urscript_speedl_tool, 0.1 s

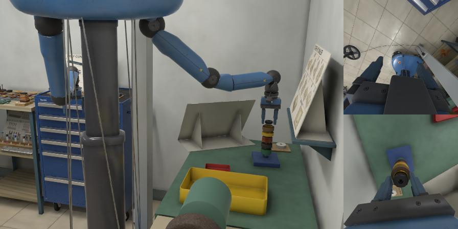R 498 528 1732, 1 100 0, -98 1 18, 47. L -555 562 1998, 0 100 0, 99 0 13, 94. Base. Camera 1568, 0 28 96, 100 -2 0

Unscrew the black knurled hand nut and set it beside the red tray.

speedl(in_tool([0.001, -0.001, 0.005, 0.01, 0.01, 2.21]), a=5) # right
rq_move(126) # right
speedl(in_tool([0.000, 0.000, 0.000, 0.00, 0.00, 0.00]), a=5) # left
rq_move(0) # left
set_base([0.000, 0.000, 0.00])
